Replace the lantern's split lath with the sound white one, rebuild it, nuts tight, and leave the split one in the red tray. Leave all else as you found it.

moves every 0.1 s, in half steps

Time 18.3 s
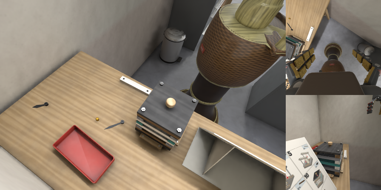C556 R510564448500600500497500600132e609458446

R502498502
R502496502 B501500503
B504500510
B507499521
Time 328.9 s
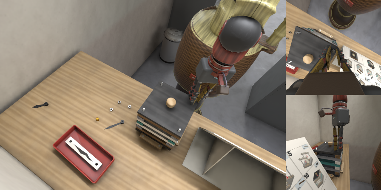C556 R556621337500600500599500510019e584466390

R500496502500376500500
R501498504500374498500
R499498504500374498500
R499498504500376498500
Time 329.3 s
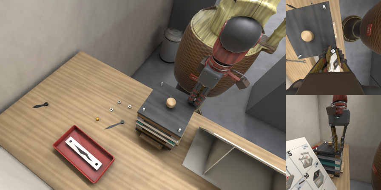C556 R557621337500600500555500584019e584466390

R498496502498376500500
R500496502498374500500
R501496504500374500500
R501498504500374498500
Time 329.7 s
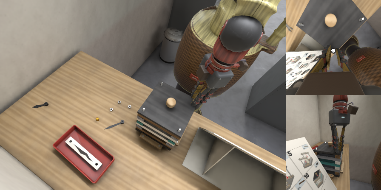C556 R557621337500600500469500595019e584466390

R498498502500374498500
R498496502500374500500
R498496502500374500500
R501496504500376500500
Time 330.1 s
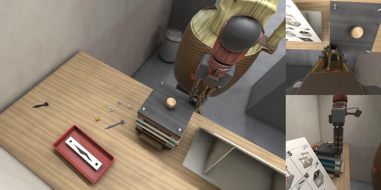C556 R556621337500600500406500535019e584466390

R501498504500376500500
R500498502500374500500
R500498502500374500500
R498496502500374498500
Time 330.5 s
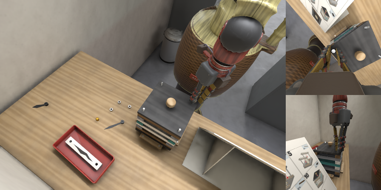C556 R557621337500600500414500448019e584466390

R499496504500374498500
R499496504500374500500
R501498504498376500500
R500498502500378500489
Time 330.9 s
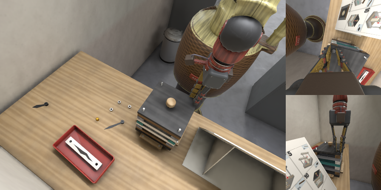C556 R557621337500600500486500401019e584466390

R500496502500390500500
R500496502500410498500
R499496504500448498500
R499498504
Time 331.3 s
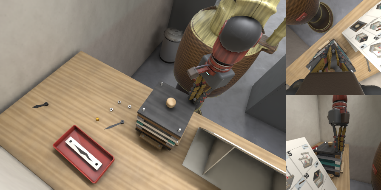C556 R557621337501600500538500408013e583466390

hold
hold
hold
R501496504500500500495
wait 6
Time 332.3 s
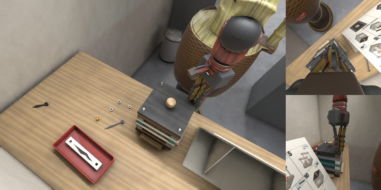C556 R557621337500600500538500408012e584465390

hold
R499498504500548500500
R499498504500596500500
R499498504500620502500
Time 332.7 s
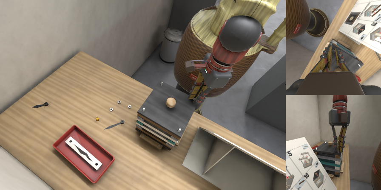C556 R557621337500600500496500400012e583465390

R501498504500622502500
R501498504500622500500
R499498504500622500500
R499498504500622500500
